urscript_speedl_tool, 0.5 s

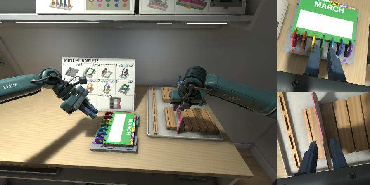R 185 378 410, 3 94 34, 100 -1 -7, 24. L -194 371 370, 59 80 -2, -6 2 -100, 15. Base. Head -6 35. Camera 490, 0 57 82, 100 0 0

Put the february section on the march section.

speedl(in_tool([0.000, 0.000, 0.001, 0.00, 0.00, 0.00]), a=5) # right
rq_move(255) # right
speedl(in_tool([0.000, 0.000, 0.000, 0.00, 0.00, 0.00]), a=5) # left
rq_move(220) # left
set_base([0.000, 0.000, 0.000])
set_head([0.00, 0.00])
